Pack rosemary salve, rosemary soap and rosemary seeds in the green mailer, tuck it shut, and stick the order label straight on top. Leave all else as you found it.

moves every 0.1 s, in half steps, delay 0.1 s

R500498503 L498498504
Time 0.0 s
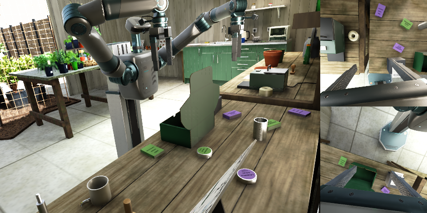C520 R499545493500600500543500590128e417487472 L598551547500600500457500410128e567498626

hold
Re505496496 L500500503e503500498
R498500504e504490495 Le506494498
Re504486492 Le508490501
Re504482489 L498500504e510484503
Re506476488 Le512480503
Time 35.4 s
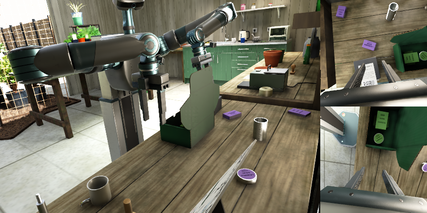C520 R488581423500600500581500442066e407517398 L554580511521597485442500419063e592490583

Re502472499 Le508490484
Re502472499 Le508490484
Re502470499 Le508488484
Re503470498 Le508488484
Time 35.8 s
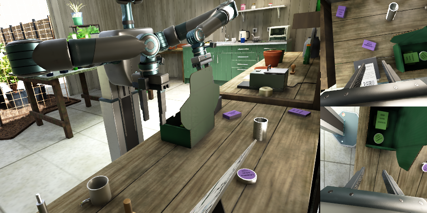C520 R488581423500600500581500442066e407511398 L554580511521597485442500419063e593486580

Re503468498 Le508488484
Re504470499 Le507490485
R500496503e504472499 L500498503e506492488
Re504476499 Le504494489
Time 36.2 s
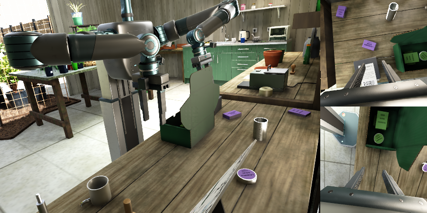C520 R488581423500600500581500442066e407507397 L554580511521597485442500419063e594484578

Re504480499 Le504494492
R500496503 L500498503
Re503490500 L500496503e502498496
hold
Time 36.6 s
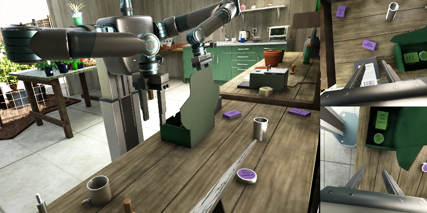C520 R488581423500600500581500442066e408503397 L554580511521597485442500419063e595483577

hold
hold
L500498503
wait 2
B499499500
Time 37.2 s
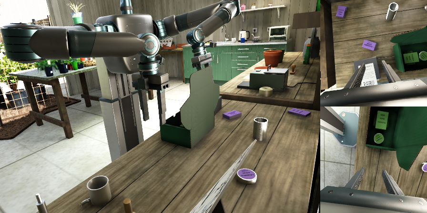C520 R488581423500600500581500442066e408502397 L554580511521597485442500419063e595483577

B496493500
B490483500
B483472500
B477462500
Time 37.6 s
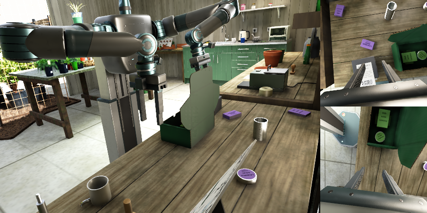C520 R484581421499600499581500442066e404502396 L550581509520597484442499419063e592483575

B473454500
B470449500
B468447500
B467446500
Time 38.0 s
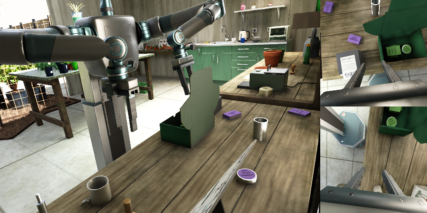C520 R461581411500600500581500442066e384502387 L527580499521597485442500419063e572483566

B468447500
B470450500
B473456499
B478463499
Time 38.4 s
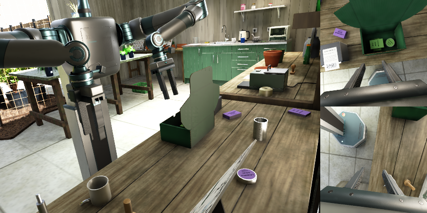C520 R436581401500600500581500442066e359502377 L502580489521597485442500419063e547483556

R504498505500500500500 B484473500
B490483500
hold
hold
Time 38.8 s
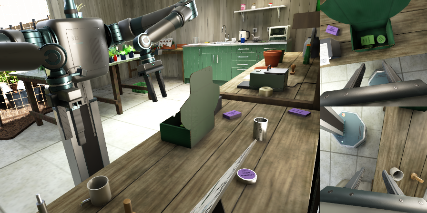C520 R425581396500600500581500442066e346502371 L491580484521597485442500419063e534483551

hold
hold
hold
hold
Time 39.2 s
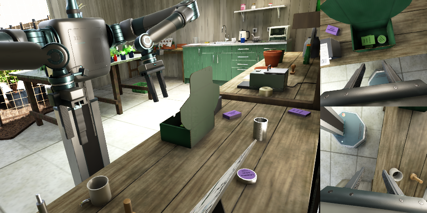C520 R426581396500600500581500442066e346503371 L492580484521597485442499419063e533483550

hold
hold
hold
R501496504
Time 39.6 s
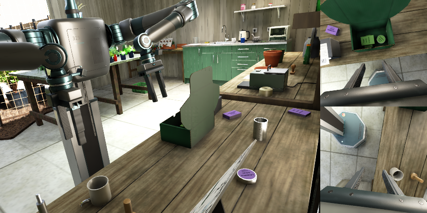C520 R426581396500600500581500442066e345503371 L492580484521597485442500419063e533483550

hold
hold
R504496505500500500497 L501496504500498500497
R530490510 L514488512498490501500
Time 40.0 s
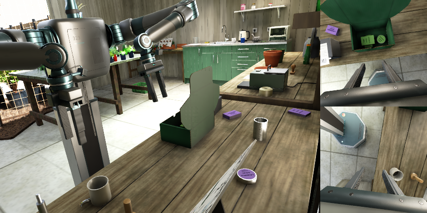C520 R426581396500600500581500442066e345502371 L492580484521597485442500419063e533483550

R561482519498500501494 L531476522500478503500
R593474528497500502500 L548466534499466506500
R612468534497500502496 L561458542499460506495
R621466535497500502500 L566456546499456506500
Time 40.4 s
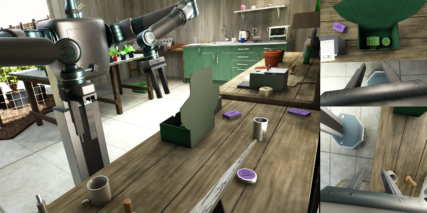C520 R437578399499600499581501442055e356501370 L497576488521597487454498411055e534481556

R622466537496500501496e640476514 L567454547499454506500e500478574
R622466537e638474522 L566456546499454506500e498480571
R622466537496500501496 L568456544499454506495e496482568
R622466537 L571460542499454506500
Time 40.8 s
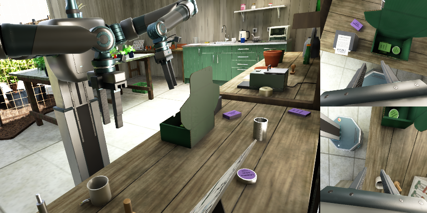C520 R458572405497600498581501442047e380497372 L509569495520598492479497402050e535477570

R625466537497500500495 L573462538499454506497
R623466536497500500500 L575466534501454504500
R623466536496500501496 L577468530501454504497
R622466534 L579474523501454504500
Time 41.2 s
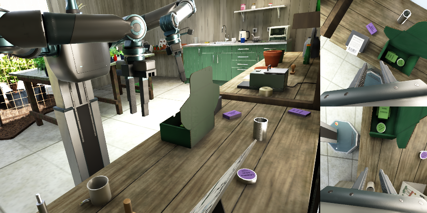C520 R480567411496600496581501441038e402494379 L523562501518598498507496400044e534476581

R622466534496500501496 L582476514498454504497e497498517
R621466535 L582480497498454504500
R617468533496500501500 L579484479498454504500
R599472529 L570488460501454504500
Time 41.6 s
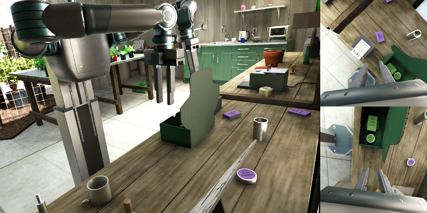C520 R502561417495600495581501441034e423491390 L537559503515599502535496406041e534475586

R577478520 L562492446501454504495
R543486511 L554494435500454503500
R517492503498500497497 L548496427500454503497e500504413
L545496427500454503500
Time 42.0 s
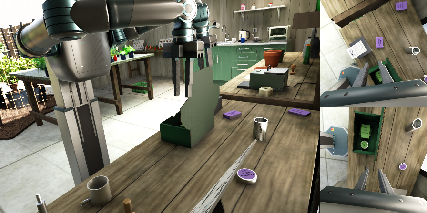C520 R515558421494600493581501441034e436490402 L549558494510599505560499420033e534476576

L542496429500456503500
L535498439498464501500
L527500455498472501500
L515500474497484500500
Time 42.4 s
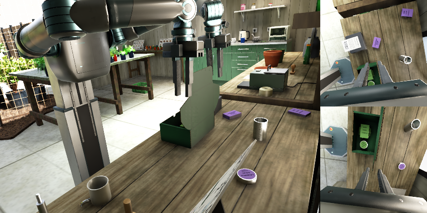C520 R515558420495600493581500441031e436490402 L556558482506600508578500437033e534477561

hold
L499496498499498498500
hold
L497498500
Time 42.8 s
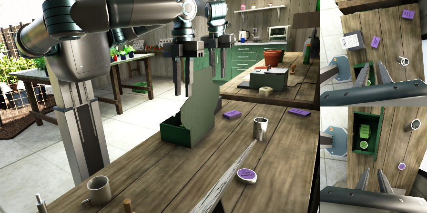C520 R515558421495600493581500441031e436490402 L558558480505600507581500441033e534478557

hold
hold
R496500498 L497498500
hold
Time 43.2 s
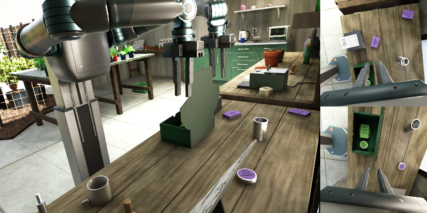C520 R515558420495600493581500441031e436490402 L558558480505600507581500441033e534478557

hold
R496498498
hold
L497498500
hold
R497510500 L497510500
